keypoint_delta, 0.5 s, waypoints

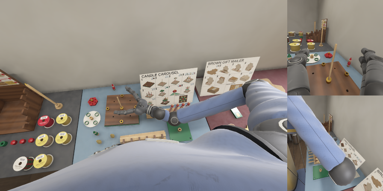R -145 735 369, -92 6 38, 38 -13 92, 152, tips 0 -92 176, 15 91 178, -15 90 178. Base. Camera 931, 0 88 48, 100 0 0

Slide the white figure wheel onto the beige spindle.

R490456505558648521462473469t500501501i500500500m500500500 B500500500
